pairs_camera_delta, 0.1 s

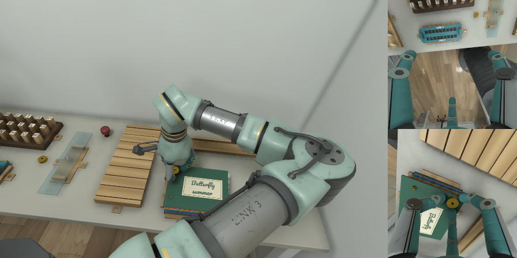R -55 116 626, -6 70 72, 21 -69 69, 33, tips 0 -25 147, 21 12 147, -21 12 147. L -622 -42 370, -6 70 71, 94 -19 27, 142, tips 0 82 147, 71 -41 147, -71 -41 147. Base. Camera 595, 5 -70 -71

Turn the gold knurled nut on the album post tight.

R: position x=+1 y=+0 z=+0 rotation rx=-0.1 ry=+0.4 rz=+0.4 grip=-10 thumb thumb_x=+0 thumb_y=+5 thumb_z=+0 index index_x=-5 index_y=-3 index_z=+0 middle middle_x=+4 middle_y=-3 middle_z=+0 | L: position x=+0 y=+0 z=+0 rotation rx=+0.1 ry=+0.0 rz=-0.1 | base forward=+0 left=+0 turn_left=+0.0
